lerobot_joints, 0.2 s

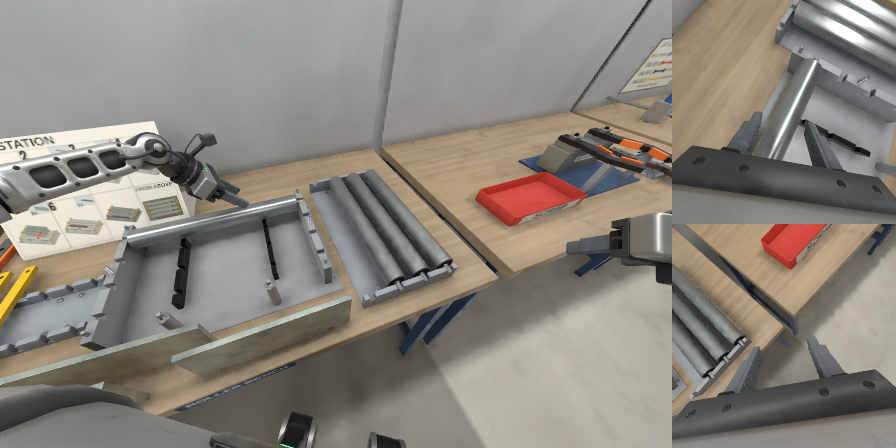R joints 9 69 6 135 -119 92 42, 400 -342 232, 54 -4 -84, -7 -100 0, 62. L joints 69 71 -79 84 -73 50 -40, 530 367 126, 43 -40 -81, -68 -73 0, 60. Torso joints 437. Base. Head 11 46. Camera 119 16 507, 68 14 -72, 20 -98 0
{"right_j1.pos": 8.9, "right_j2.pos": 68.5, "right_j3.pos": 6.2, "right_j4.pos": 134.6, "right_j5.pos": -119.1, "right_j6.pos": 92.1, "right_j7.pos": 42.2, "right_grip.pos": 57, "left_j1.pos": 68.7, "left_j2.pos": 70.8, "left_j3.pos": -79.5, "left_j4.pos": 84.3, "left_j5.pos": -73.4, "left_j6.pos": 49.5, "left_j7.pos": -40.0, "left_grip.pos": 54, "t1.pos": 436.7, "forward.pos": 0.0, "left.pos": 0.0, "turn_left.pos": 0.0, "pan.pos": 11.5, "tilt.pos": 45.9}

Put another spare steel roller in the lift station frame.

{"right_j1.pos": 9.0, "right_j2.pos": 68.5, "right_j3.pos": 6.1, "right_j4.pos": 134.6, "right_j5.pos": -119.1, "right_j6.pos": 92.1, "right_j7.pos": 42.2, "right_grip.pos": 57, "left_j1.pos": 71.8, "left_j2.pos": 66.9, "left_j3.pos": -82.3, "left_j4.pos": 88.8, "left_j5.pos": -87.3, "left_j6.pos": 45.5, "left_j7.pos": -16.4, "left_grip.pos": 54, "t1.pos": 436.8, "forward.pos": 0.0, "left.pos": 0.0, "turn_left.pos": 0.0, "pan.pos": 11.5, "tilt.pos": 45.9}
